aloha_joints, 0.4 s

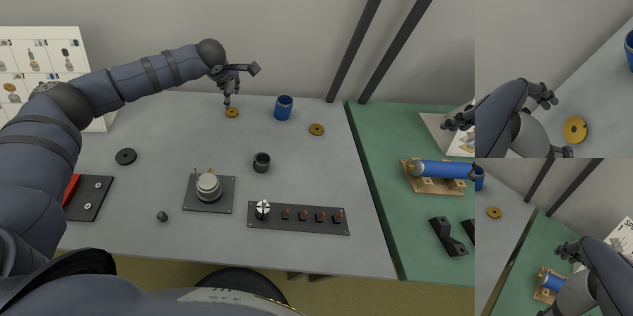R joints 99 87 -79 130 -102 78 -135, 437 -340 220, 0 0 -100, 100 0 0, 96, tips 15 -12 123, 21 106 124, 4 106 125, -13 107 122, -28 104 102. L joints 76 35 -79 85 50 -68 52, 665 154 71, 0 0 -100, -100 5 0, 64, tips 15 -7 124, 24 -86 125, 6 -87 125, -10 -40 66, -21 -39 59. Torso joints 671. Base. Head 12 55. Camera 120 15 522, 56 12 -82, 21 -98 0
[1.328, 0.603, -1.373, 1.490, 0.872, -1.183, 0.905, 0.67, 0.015, -0.007, 0.124, 0.024, -0.086, 0.125, 0.006, -0.087, 0.125, -0.010, -0.040, 0.066, -0.021, -0.039, 0.059, 1.730, 1.510, -1.381, 2.268, -1.785, 1.364, -2.364, 1.00, 0.015, -0.012, 0.123, 0.021, 0.106, 0.124, 0.004, 0.106, 0.125, -0.013, 0.107, 0.122, -0.028, 0.104, 0.102, 0.671, 0.000, 0.000, 0.000, 0.211, 0.959]

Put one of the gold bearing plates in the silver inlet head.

[1.235, 0.584, -1.394, 1.444, 0.793, -1.091, 0.922, 0.67, 0.015, -0.007, 0.124, 0.024, -0.087, 0.125, 0.006, -0.087, 0.125, -0.010, -0.040, 0.066, -0.021, -0.039, 0.060, 1.730, 1.511, -1.380, 2.269, -1.785, 1.364, -2.364, 1.00, 0.015, -0.012, 0.123, 0.021, 0.106, 0.124, 0.004, 0.106, 0.125, -0.013, 0.107, 0.122, -0.028, 0.104, 0.102, 0.671, 0.000, 0.000, 0.000, 0.211, 0.959]
